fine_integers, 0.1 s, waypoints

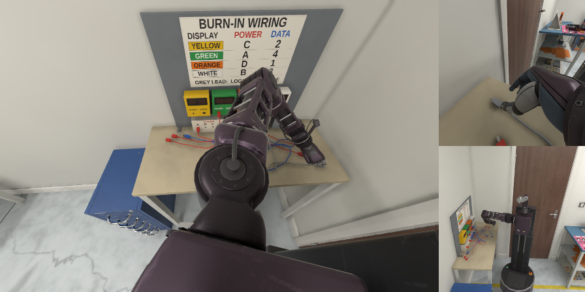R -289 -503 65, -59 -25 -77, -41 91 1, 15, tips 12 20 104, 12 60 105, 5 36 62, -8 34 55, -18 32 50. Base. Head -78 52. Camera 64 -77 605, 13 -60 -79, -98 -21 0
-28899,-50305,6524,5198,-24001,1727,1534,1214,1982,10429,1242,5951,10541,486,3601,6210,-833,3410,5540,-1803,3237,5029,0,0,0,-13604,9092

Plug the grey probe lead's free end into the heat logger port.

-29192,-50138,4211,5113,-23993,1743,1614,1230,1975,10411,1217,5949,10529,474,3617,6239,-836,3416,5548,-1783,3234,5032,-7,11,-4,-13526,9083
